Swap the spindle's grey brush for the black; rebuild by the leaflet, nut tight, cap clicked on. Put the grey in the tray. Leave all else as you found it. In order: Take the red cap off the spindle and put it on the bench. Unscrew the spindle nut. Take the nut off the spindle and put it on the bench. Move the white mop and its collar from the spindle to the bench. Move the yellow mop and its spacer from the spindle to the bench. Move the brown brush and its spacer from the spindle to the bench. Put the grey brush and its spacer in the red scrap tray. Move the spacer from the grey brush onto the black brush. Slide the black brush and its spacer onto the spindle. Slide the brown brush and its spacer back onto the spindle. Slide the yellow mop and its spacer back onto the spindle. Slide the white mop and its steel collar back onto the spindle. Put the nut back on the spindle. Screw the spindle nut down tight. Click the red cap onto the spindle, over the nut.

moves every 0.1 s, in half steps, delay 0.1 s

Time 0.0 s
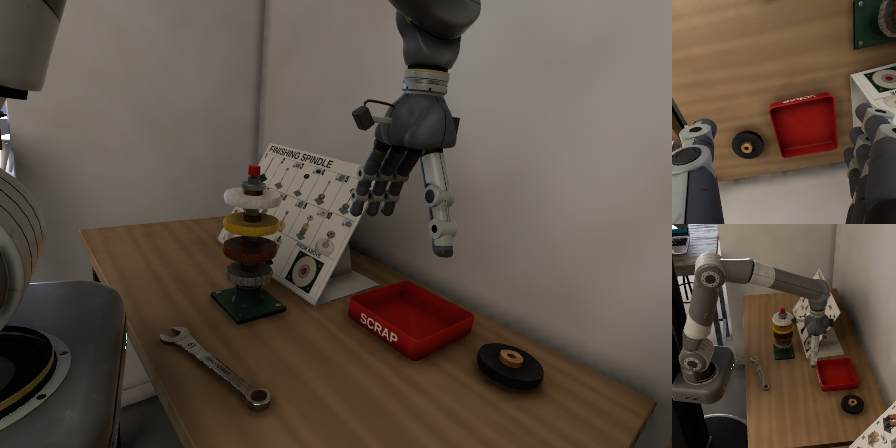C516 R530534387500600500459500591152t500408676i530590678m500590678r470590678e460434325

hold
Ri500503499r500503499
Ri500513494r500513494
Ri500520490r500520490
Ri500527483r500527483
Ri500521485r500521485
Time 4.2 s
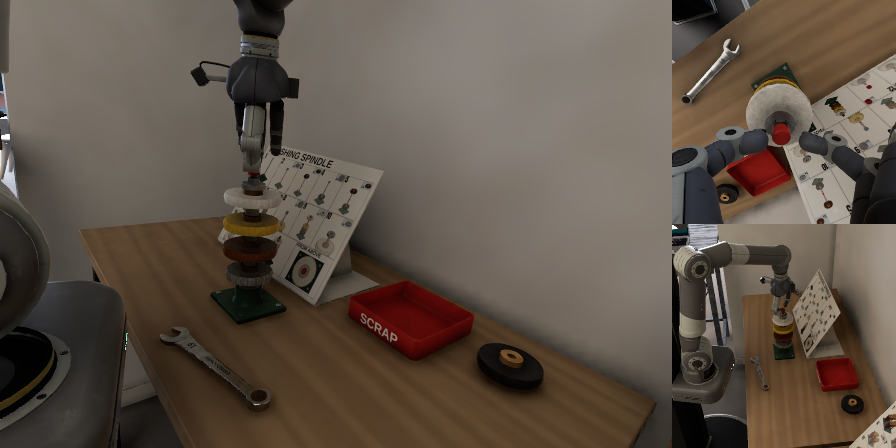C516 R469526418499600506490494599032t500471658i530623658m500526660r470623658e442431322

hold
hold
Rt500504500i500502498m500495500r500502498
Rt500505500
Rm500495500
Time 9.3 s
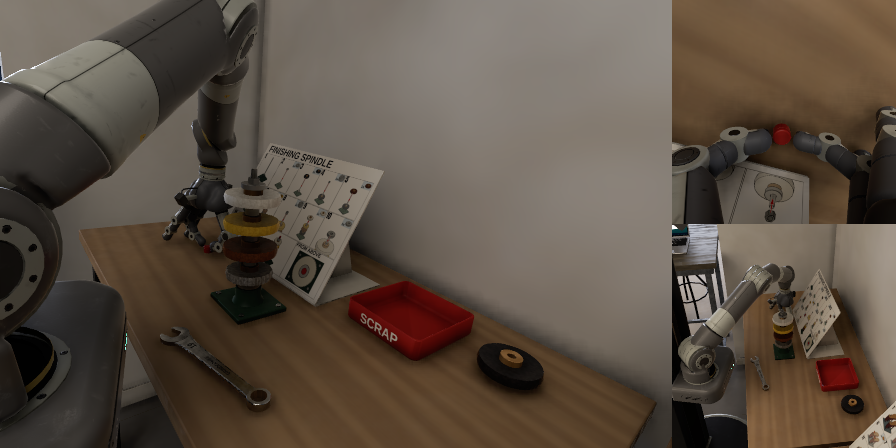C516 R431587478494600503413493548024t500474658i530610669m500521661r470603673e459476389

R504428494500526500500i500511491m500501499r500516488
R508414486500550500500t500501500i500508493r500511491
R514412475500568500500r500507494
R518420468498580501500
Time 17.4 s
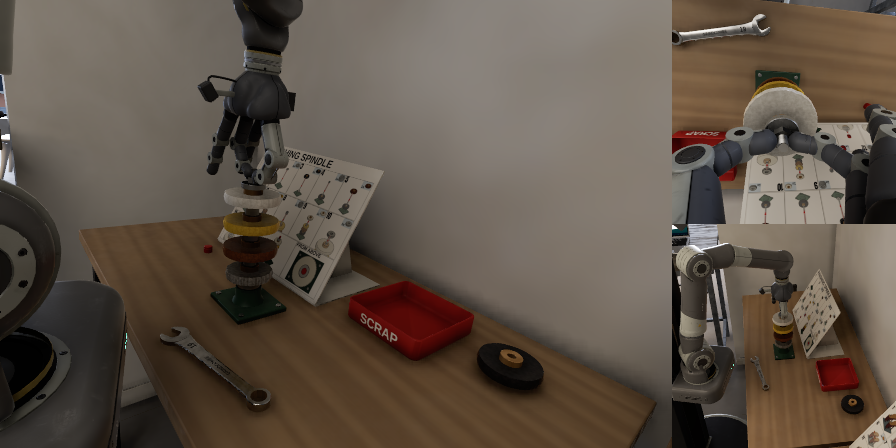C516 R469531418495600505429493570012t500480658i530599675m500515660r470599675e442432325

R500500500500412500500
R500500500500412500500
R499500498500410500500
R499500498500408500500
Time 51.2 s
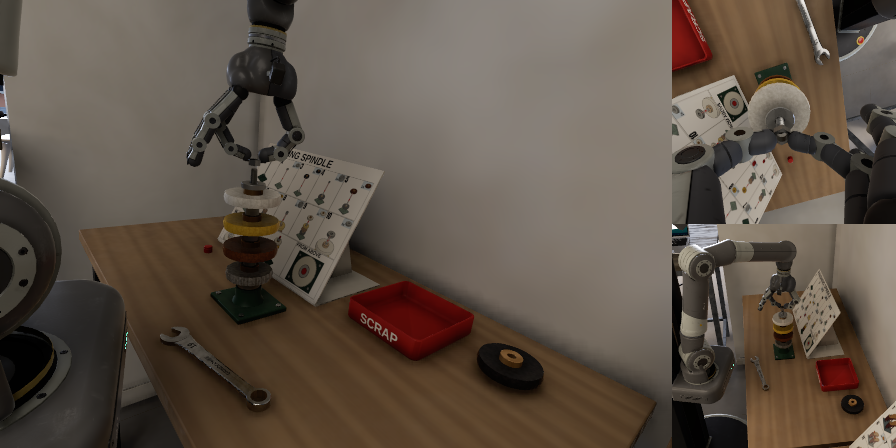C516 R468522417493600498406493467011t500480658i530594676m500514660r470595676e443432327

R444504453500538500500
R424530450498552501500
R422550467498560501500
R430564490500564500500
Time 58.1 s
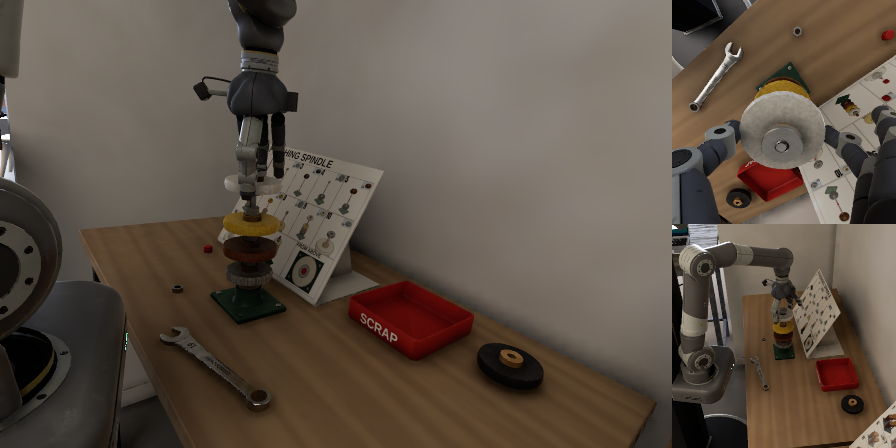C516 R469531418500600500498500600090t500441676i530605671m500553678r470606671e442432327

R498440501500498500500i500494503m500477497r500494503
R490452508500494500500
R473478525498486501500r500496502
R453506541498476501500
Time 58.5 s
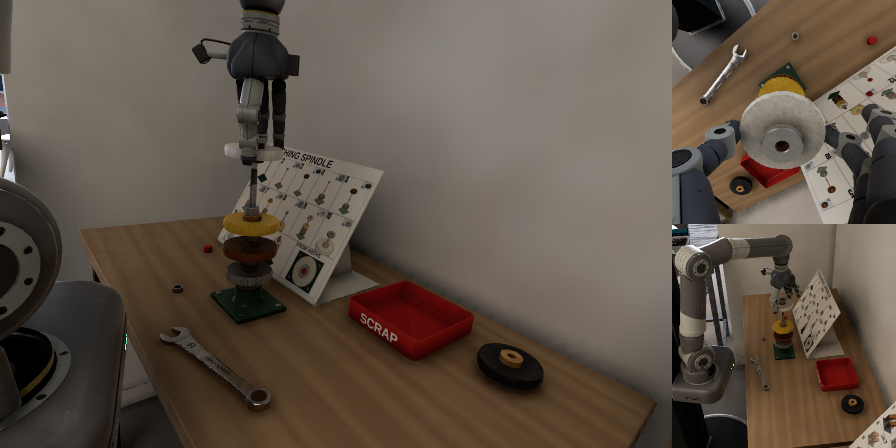C516 R469517419500600500497500600090t500441676i530596676m500553678r470598675e441432325

R437536555500462500500
R429554561500450500500
R431568560500442500500e499516560
R436578556502434499500
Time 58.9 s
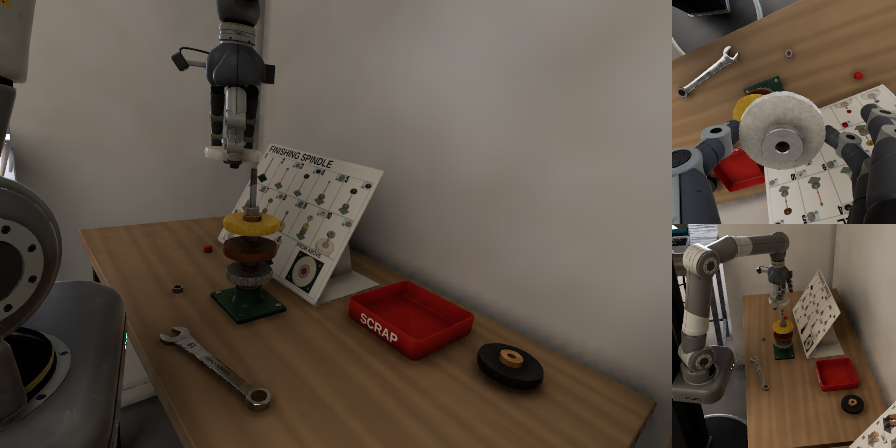C516 R455522430500600499468501595090t500441676i530595676m500553678r470596676e443434335

R438584551503430501500
R445590546503428501500
R451598542503428501500
R456600538503430501500
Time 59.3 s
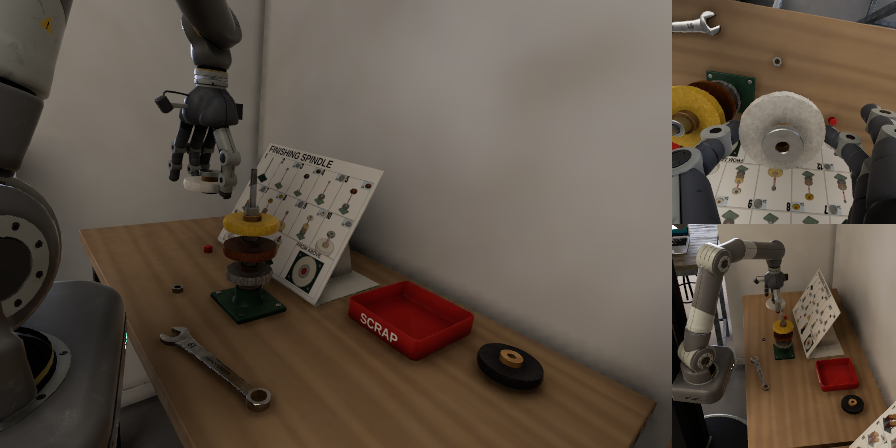C516 R442541442500600499425501566090t500441676i530595676m500553678r470596676e443439349

R464604530503434501500
R472608523503440501500
R482606515503450501500
R489596511503460501500
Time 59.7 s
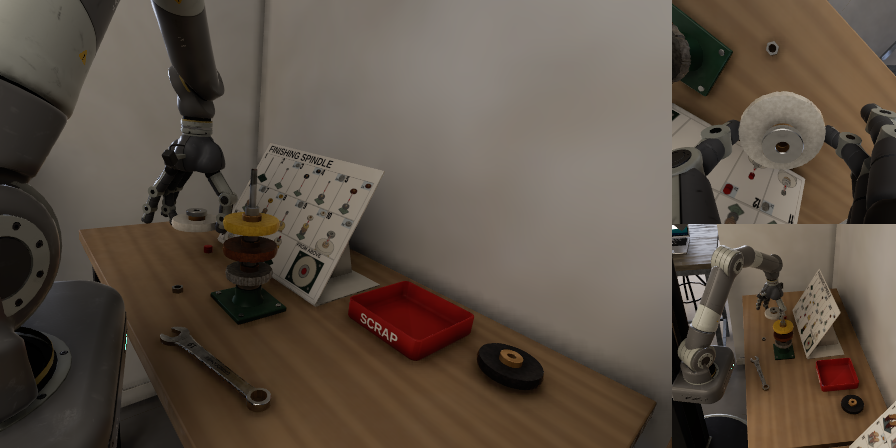C516 R433565449500600499402500520090t500441676i530595676m500553678r470596676e446447364

R495572504502474499500
R500548500502486499500
R499532498
R502524499
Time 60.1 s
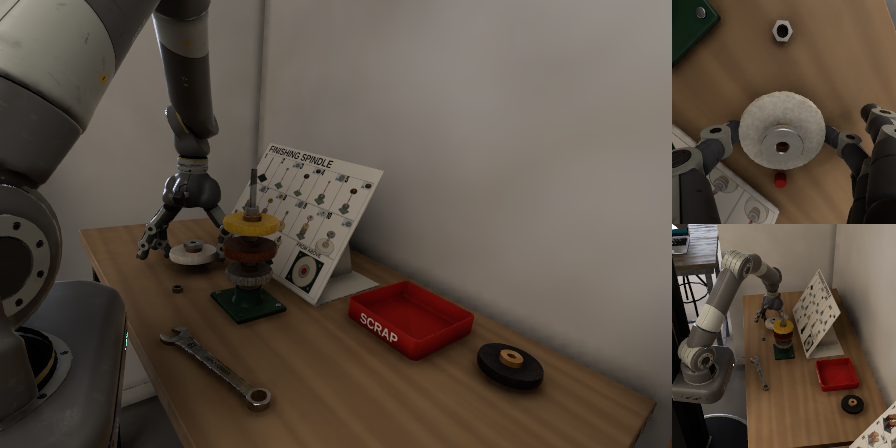C516 R432581451500600499400500498090t500441676i530595676m500553678r470596676e448454373

R502512499
hold
hold
hold
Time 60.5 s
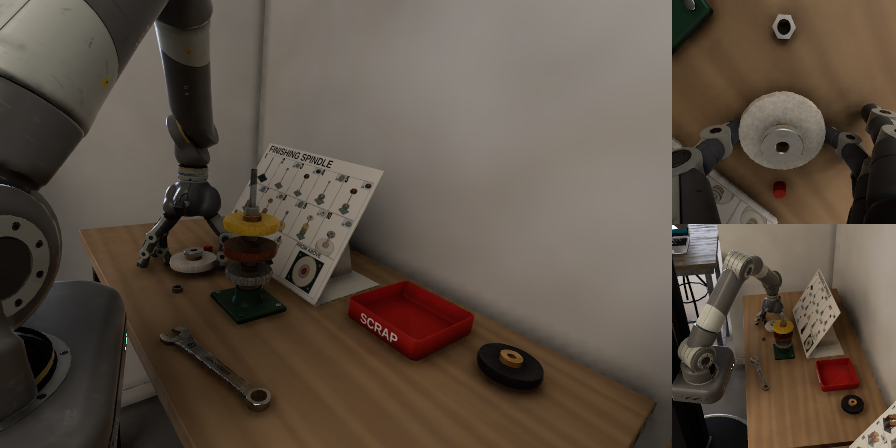C516 R432585450500600500400500498090t500441676i530595676m500553678r470596676e448455374

R500504500t500511500m500483498r500499500
R500506500t500504500m500494500
R500504500t500499500m500501500r500501500
Rt500498500m500502500r500501500
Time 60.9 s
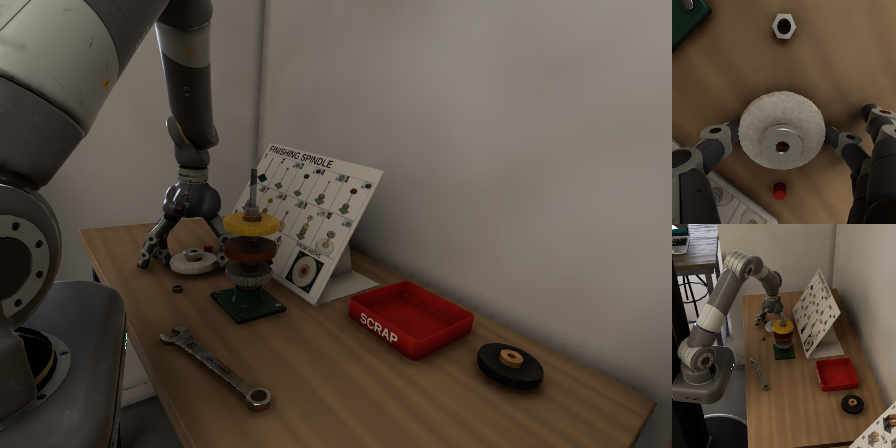C516 R432586451500600500400500498090t500440676i530595676m500554678r470594676e448456374

Rt500497500m500503500
Rt500496501m500504500
Rt500487501i500514492m500514500r500514492
R500496500t500488500i500519489r500517490
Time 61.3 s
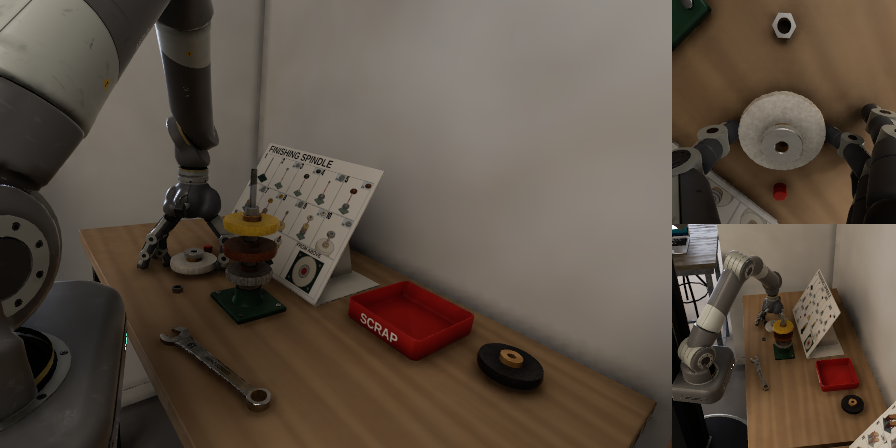C516 R432586451500600500400500498097t500437676i530595676m500557678r470596676e448456374

R500474500t500492500i500523486r500516490
R499448498500502500500t500498499i500516488r500516489
R500418496500514500500t500502499i500510492r500513490
R503398490500532500500i500506495
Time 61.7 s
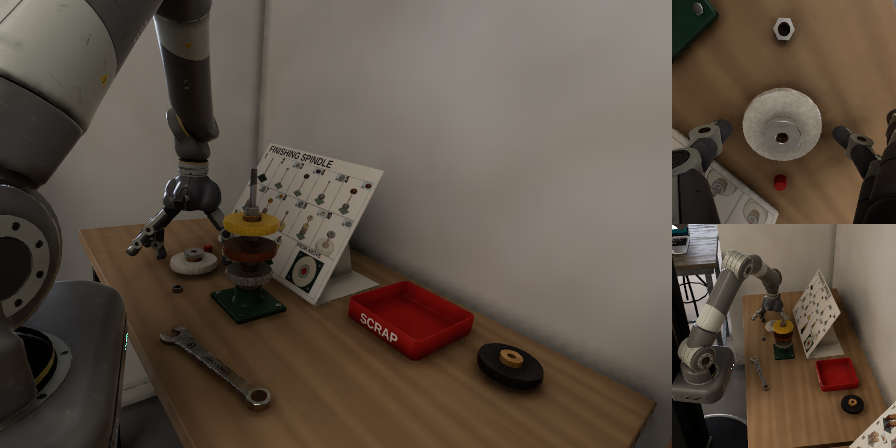C516 R432580450500600500400500499120t500426676i530618662m500569678r470616664e448453372

R508384476500552500500r500503497
R515378460498570501500r500505496
R526384443498580501500
R539400432498584501500r500503497
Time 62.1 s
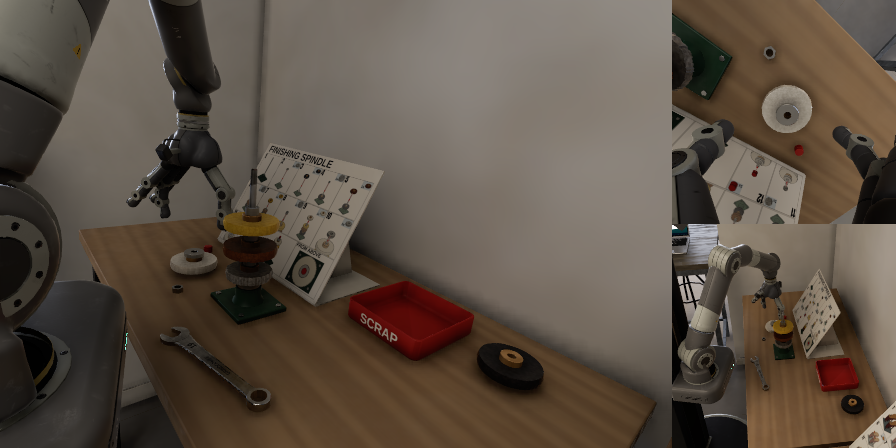C516 R434555445500600501407500536118t500429676i530625657m500569678r470622660e445443357

R557418423498586501500
R573436421496586501500
R594460426496584500500
R608482434497578499500
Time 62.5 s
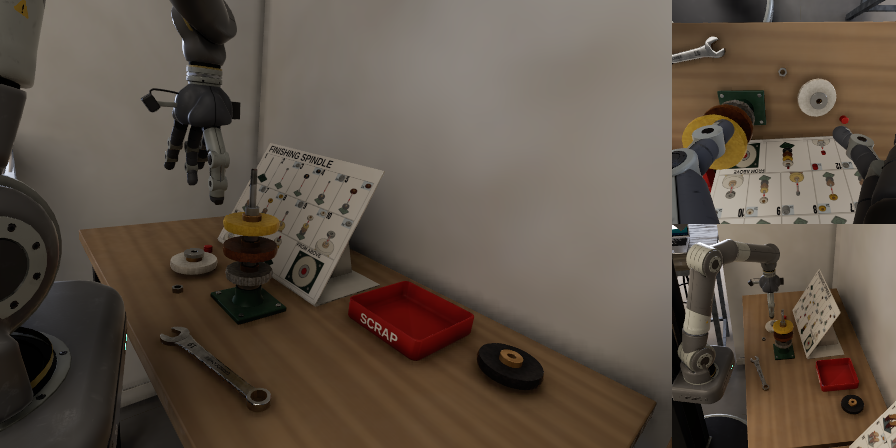C516 R446536429500600501448499586118t500429676i530625657m500569678r470625657e441434335

R602508453498562501500
R584530473498542501500
R550548490497524499500
R519554495497510499500
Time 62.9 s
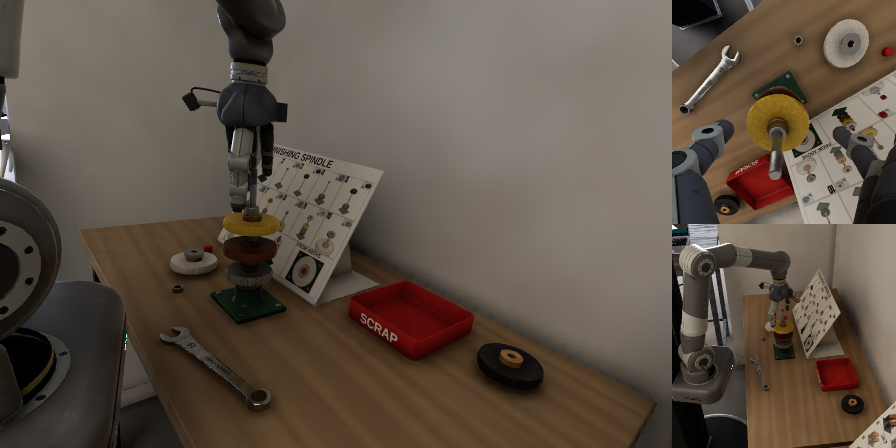C516 R467537419499600501494499600118t500429676i530625657m500569678r470625657e443433329

R504550499
R500544500
R498526501
hold
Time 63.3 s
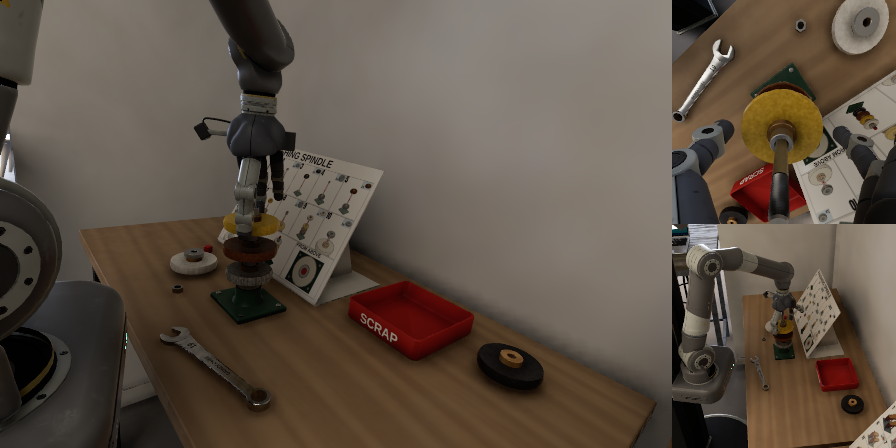C516 R469547418499600499498501600118t500429676i530625657m500569678r470625657e445434334

hold
hold
Rt500504500m500496500
Rt500505500m500495500
Rm500495500
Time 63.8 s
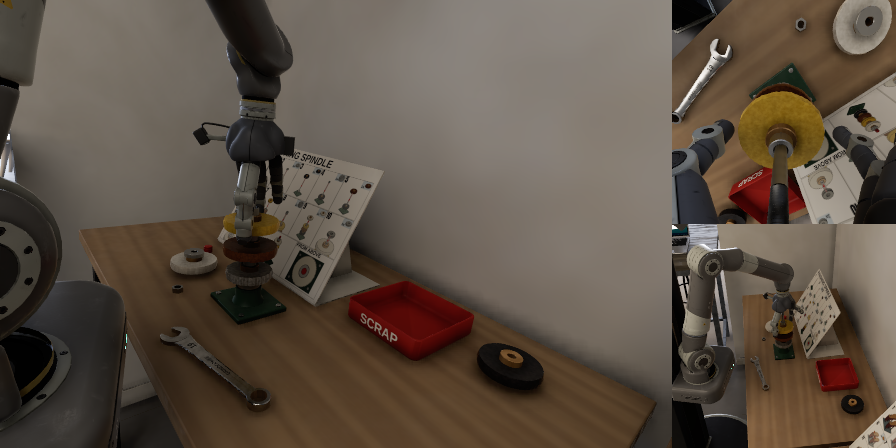C516 R469549418500600500498500600116t500429676i530625657m500569678r470625657e445434334

Rm500495500
Rt500502500m500495500
Rt500502500m500495500
Rt500503500m500495500
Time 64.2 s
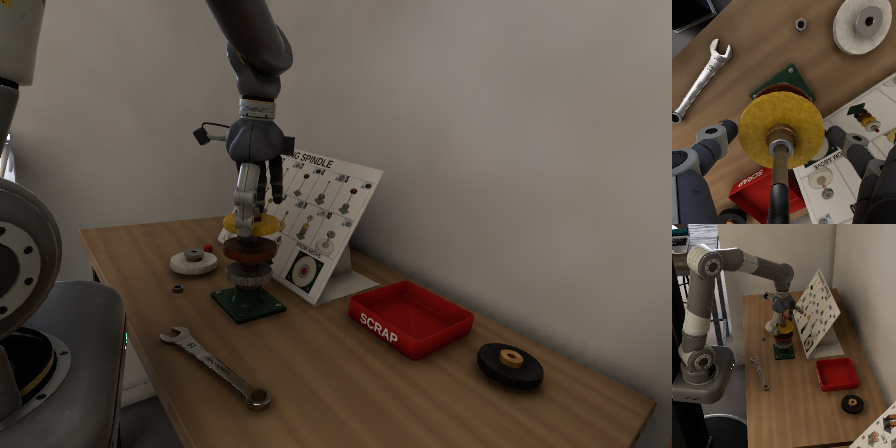C516 R469549418500600500498500600104t500434675i530625657m500561678r470625657e445434334

Rt500504500m500495500
Rt500504500m500495500
Rt500504500m500495500
Rt500504500m500495500
Rt500504500m500495500
Rt500502501r500499501
Rt500507501i500496504m500488500r500494505
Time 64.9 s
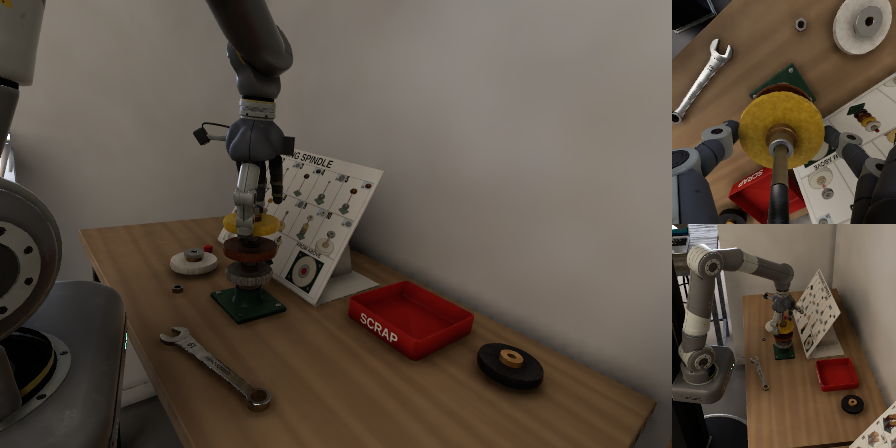C516 R469549418500600500498500600093t500438675i530625657m500554678r470625657e445434334

Rt500513500i500493506m500480498r500493506
Rt500514500i500493506m500480498r500492506
Rt500516499i500492506m500478497r500492506
Ri500492506r500492506
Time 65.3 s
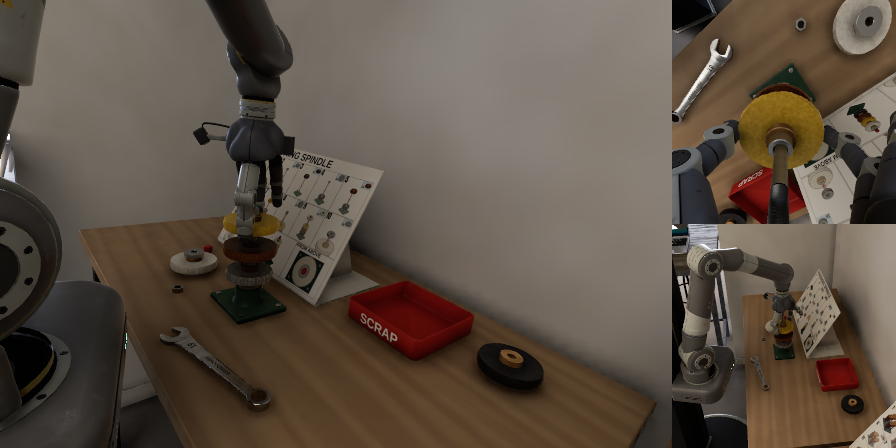C516 R469549418500600500498500600090t500439676i530619662m500552678r470618662e445434334

R502498499t500515500i500492506r500492505
R502492499i500492505r500492505
R500482500i500493505r500492505
R500460500i500495503r500492505
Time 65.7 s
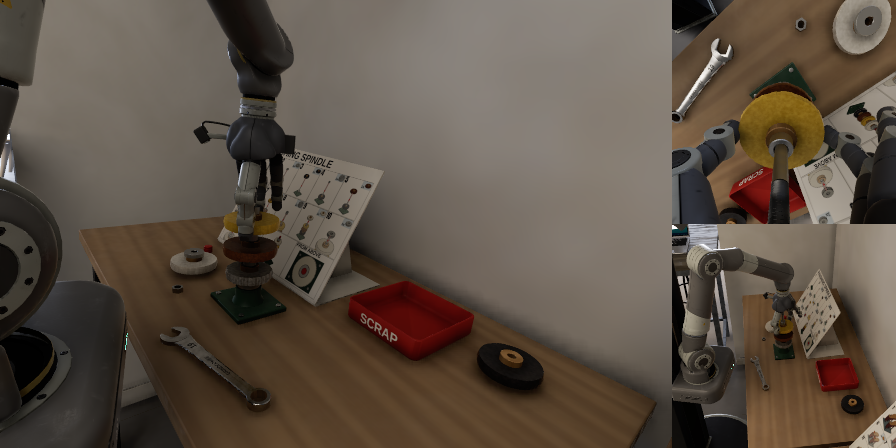C516 R469548418500600500498500600090t500440676i530608670m500552678r470607670e445434334

R500442500i500496502r500492505
R500432500i500499500r500493503
R500432500i500498501r500496502
R500430500i500496502r500497501
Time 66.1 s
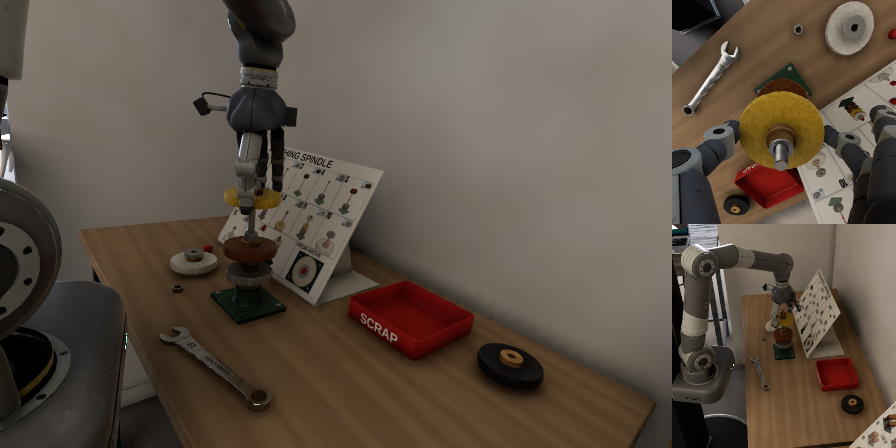C516 R469535418500600500498500600090t500440676i530604672m500552678r470597675e443433330

R500430500
R500432500
R503438497i500497501r500499500
R513458489
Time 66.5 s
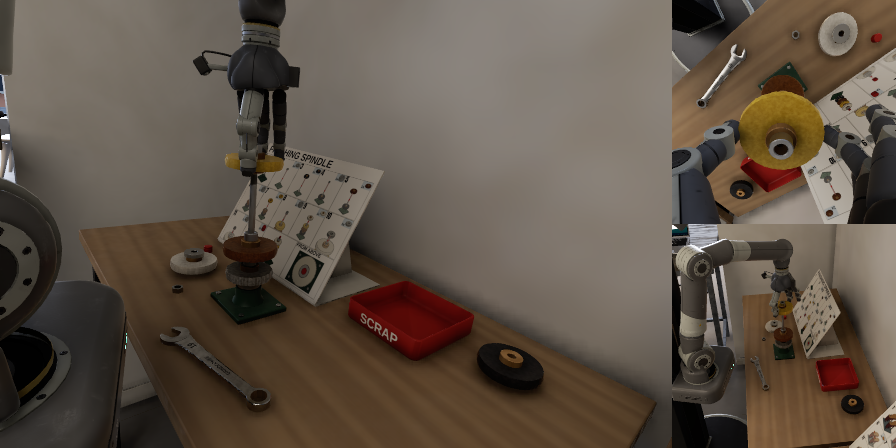C516 R469520418500600500498500600090t500439676i530600674m500552678r470595676e442432325

R527482475500496500500i500497501
R548510457500492500500i500497501
R563534440498488501500
R571550433498486501500
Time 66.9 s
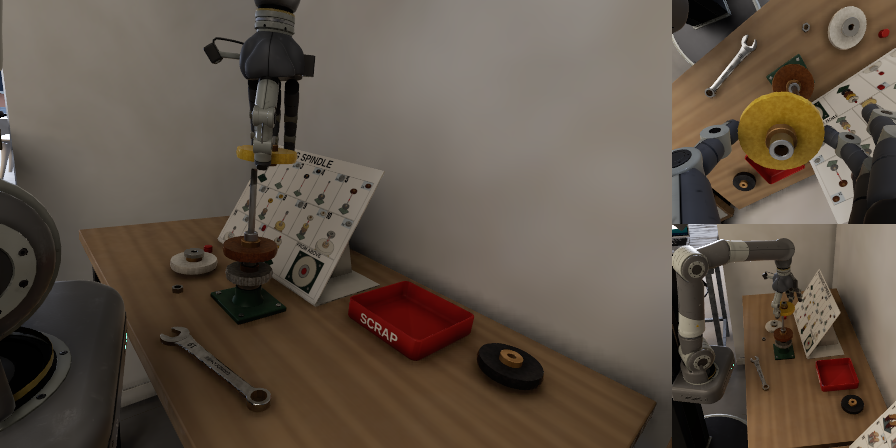C516 R477518411500600500493500600090t500439676i530595676m500552678r470595676e441431321

R571560433500482500500
R569566434499480498500
R567570434499480498500
R564576438500478500500
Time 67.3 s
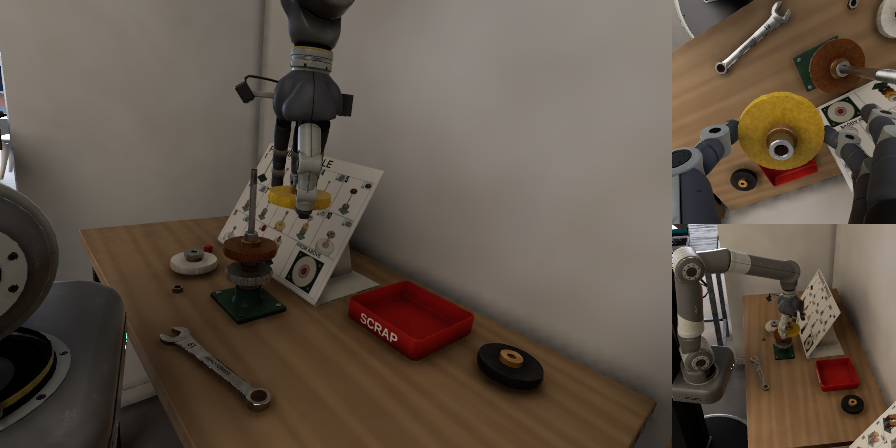C516 R493532396500600500479500598090t500439676i530595676m500552678r470595676e441431318

R561580441500478500500
R558584444499480498500
R555588447501480497500
R548594452501480497500
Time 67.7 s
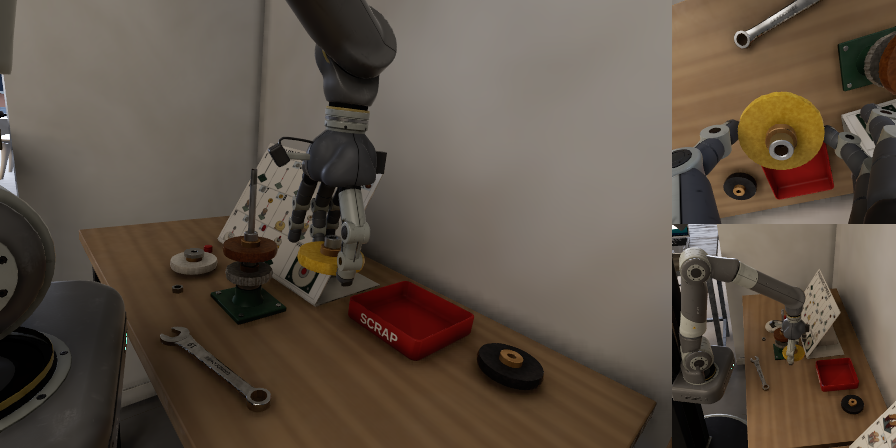C516 R506551383499600500463500593090t500439676i530595676m500552678r470595676e446432321

R542598459499482498500e543514546
R531598469499484498500e546518553
R522594479501488497500e548522548
R512574487501492497500
